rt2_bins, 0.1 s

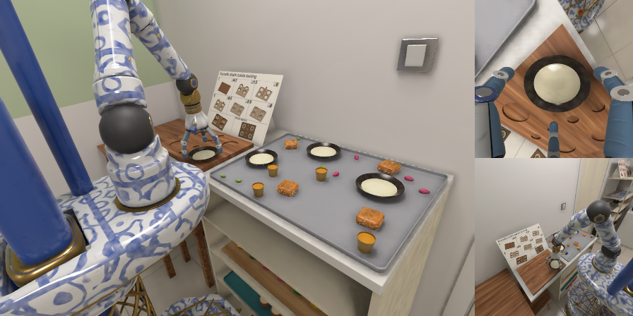R 365 223 56, 6 0 -100, -35 94 -2, 136, tips 0 -76 147, 66 38 146, -66 38 146. Base. Camera -90 -569 460, 54 70 -46, 75 -65 -11

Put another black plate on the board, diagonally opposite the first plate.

0 134 111 133 128 129 126 11 128 128 128 128 128 128 128 128 128 128 128 128
